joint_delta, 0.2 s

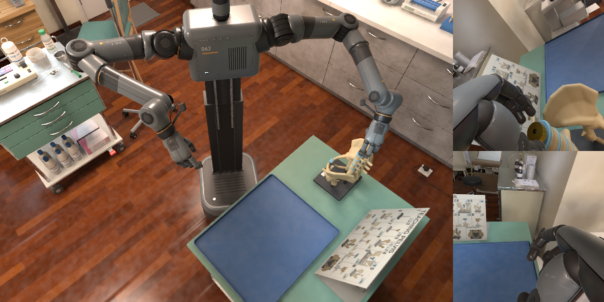R joints 44 96 -51 141 72 -38 69, 484 -144 474, -12 44 -89, 99 15 -6, 28, tips 17 16 108, 27 77 109, 6 43 74, -13 40 67. L joints -31 78 16 99 107 -46 -46, 423 539 310, 3 -2 -100, -87 48 -4, 35, tips 17 -21 123, 26 -72 125, 6 -72 124, -13 -40 66. Torso joints 912. Base. Camera 1100 -79 1389, -57 4 -82, 11 99 -3

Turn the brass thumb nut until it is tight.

R499503501502501502500499t500500500i500500500m500500500r500500500 L413502594566493492541501t500499500i500500500m500500500r500500499 B500500500
